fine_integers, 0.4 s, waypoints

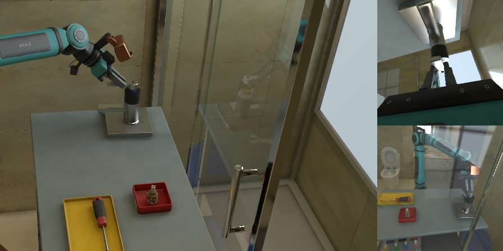R 567 414 1023, 71 12 -69, -16 99 0, 19. Base. Camera 644 -1308 2104, 7 81 -58, 99 -2 11
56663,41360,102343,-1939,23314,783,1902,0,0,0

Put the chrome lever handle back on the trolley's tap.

56702,41350,101398,-1917,23343,772,12,-17,-13,0
